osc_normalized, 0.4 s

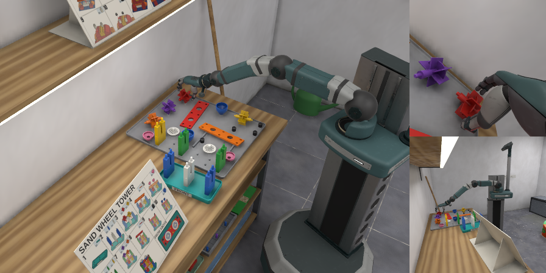R 257 -798 60, 5 -34 -94, 24 -91 34, 70, tips 15 4 124, 21 89 126, 4 89 126. Base. Camera 1335 612 1332, -49 -57 -66, -78 63 3

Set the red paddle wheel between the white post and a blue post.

[0.015, -0.037, -0.073, 0.000, 0.000, 0.000, -0.46, 0.000, 0.000, 0.000, 0.000, 0.000, 0.000, 0.000, 0.000, 0.000, 0.000, 0.000, 0.000]
